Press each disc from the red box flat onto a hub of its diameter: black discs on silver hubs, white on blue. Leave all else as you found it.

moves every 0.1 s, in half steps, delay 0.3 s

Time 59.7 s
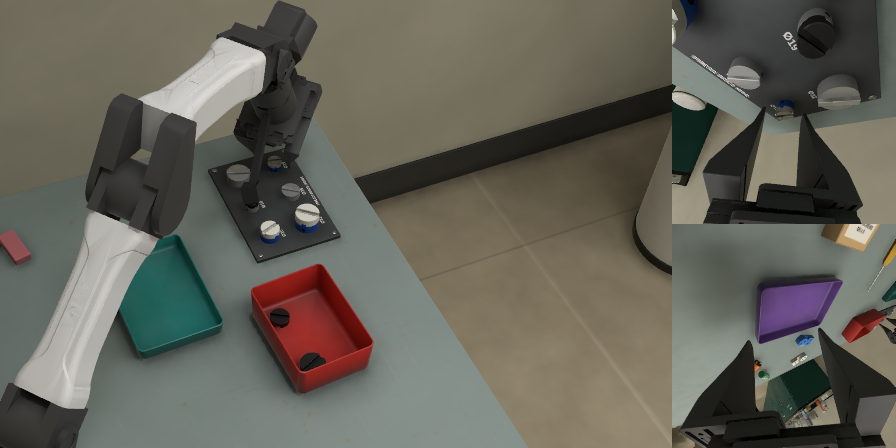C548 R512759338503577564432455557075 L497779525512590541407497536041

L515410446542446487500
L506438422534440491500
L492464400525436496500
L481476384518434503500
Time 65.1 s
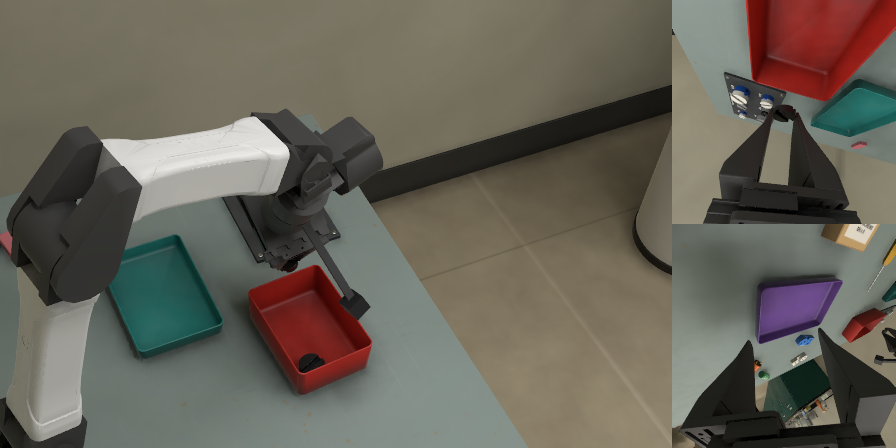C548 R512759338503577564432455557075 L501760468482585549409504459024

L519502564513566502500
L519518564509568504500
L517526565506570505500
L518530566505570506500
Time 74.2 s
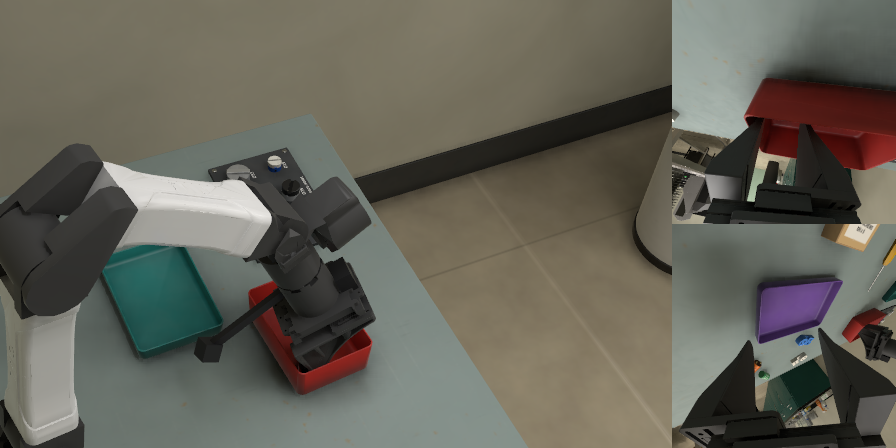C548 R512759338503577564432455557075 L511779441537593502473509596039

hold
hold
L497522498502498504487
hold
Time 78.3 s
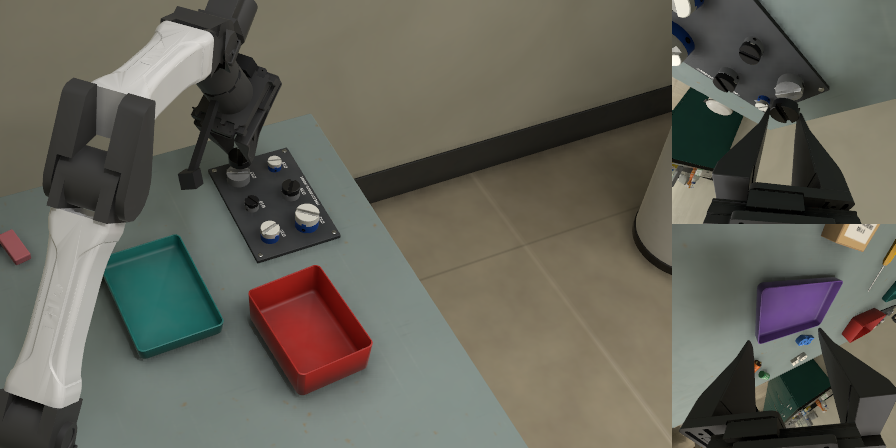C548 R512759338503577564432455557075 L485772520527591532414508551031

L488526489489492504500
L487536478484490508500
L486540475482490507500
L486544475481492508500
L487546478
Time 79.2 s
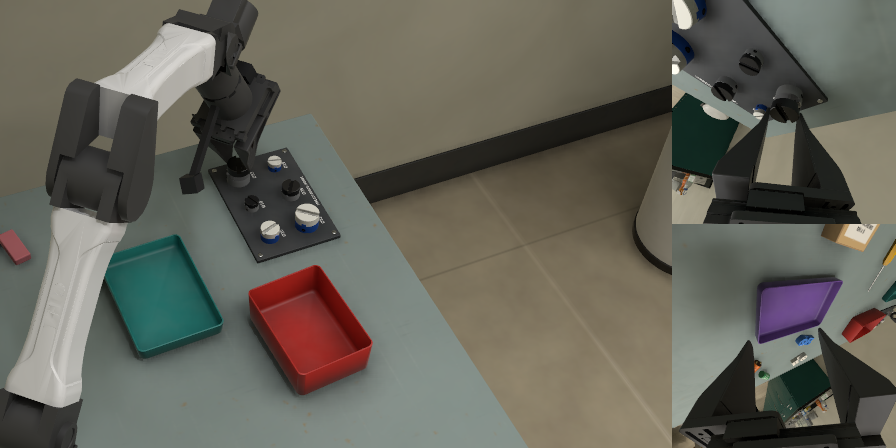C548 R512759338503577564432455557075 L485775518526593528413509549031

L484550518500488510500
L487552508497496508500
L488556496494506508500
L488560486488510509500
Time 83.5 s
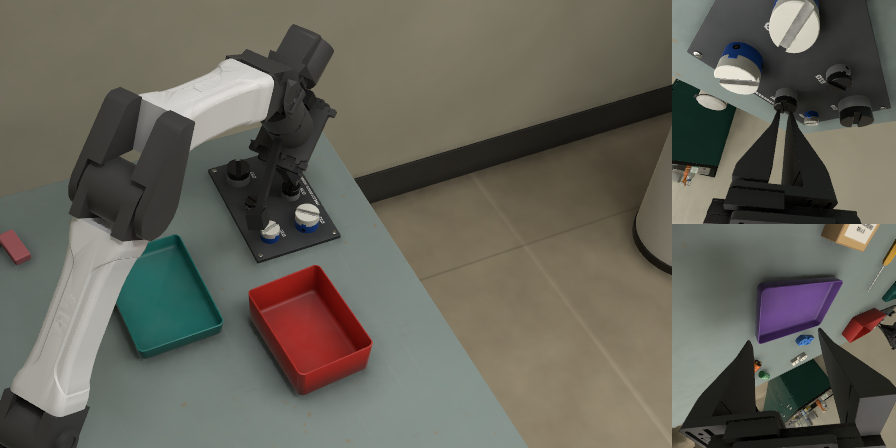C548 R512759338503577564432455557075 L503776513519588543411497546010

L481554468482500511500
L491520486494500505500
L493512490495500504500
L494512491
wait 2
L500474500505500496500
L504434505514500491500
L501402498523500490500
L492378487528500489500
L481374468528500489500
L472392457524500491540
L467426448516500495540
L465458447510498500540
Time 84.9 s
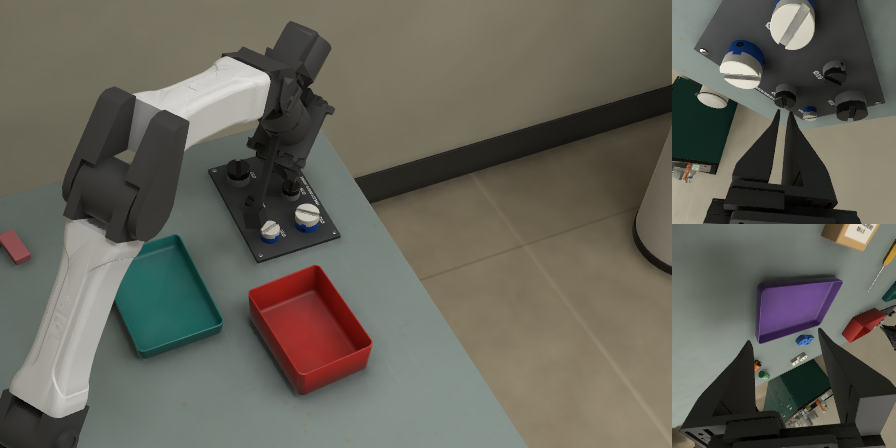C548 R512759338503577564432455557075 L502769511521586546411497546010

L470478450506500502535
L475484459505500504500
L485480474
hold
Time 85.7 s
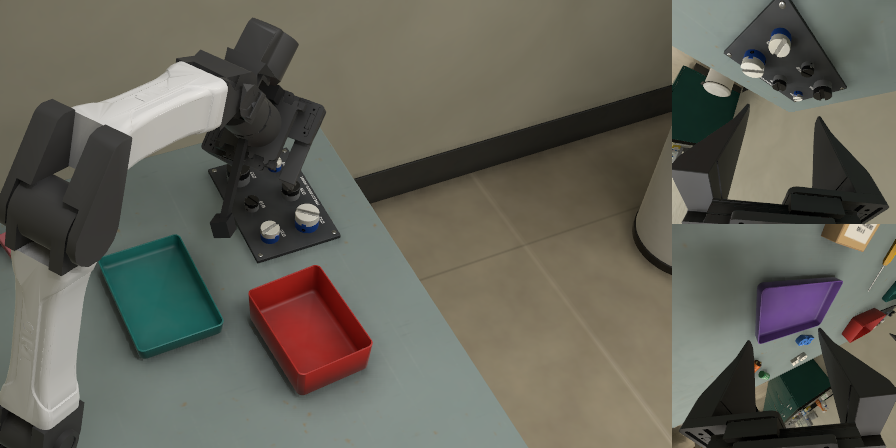C548 R512759338503577564432455557075 L494759498522583550411496545075

hold
hold
hold
hold
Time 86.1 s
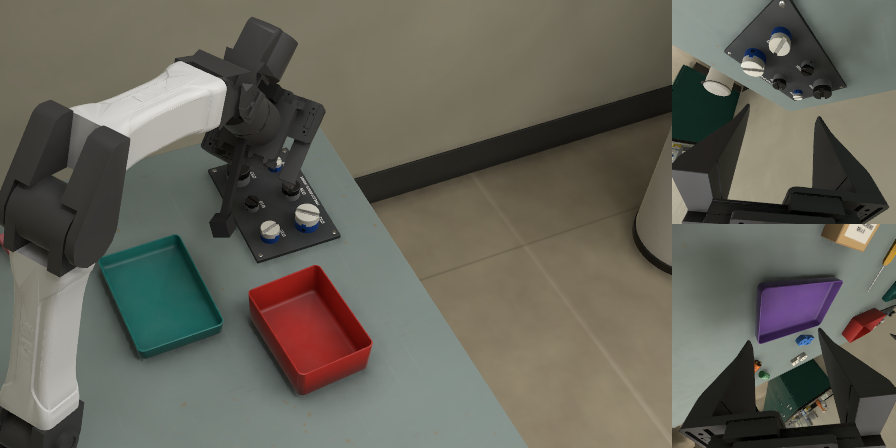C548 R512759338503577564432455557075 L494758498522583550411496545075

hold
hold
hold
hold
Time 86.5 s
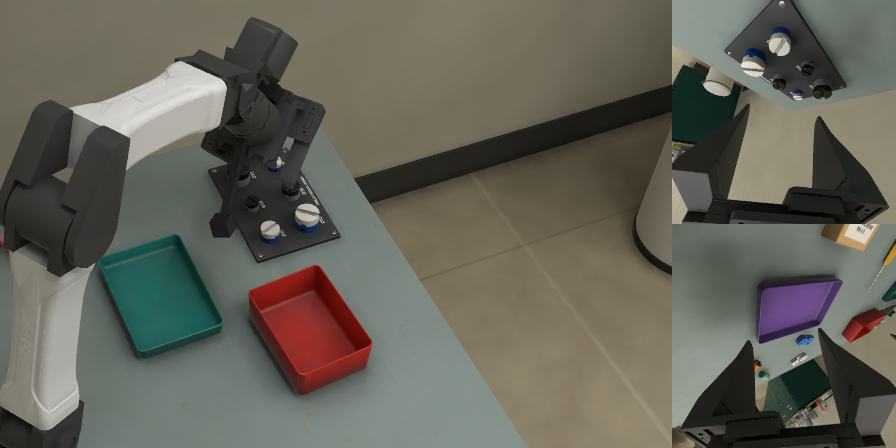C548 R512759338503577564432455557075 L494758498522583550411496545075

hold
hold
hold
hold
hold
hold
hold
hold
hold
hold
hold
hold
hold
hold
hold
hold
hold
hold
hold
hold
hold
hold
L500482500
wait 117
done
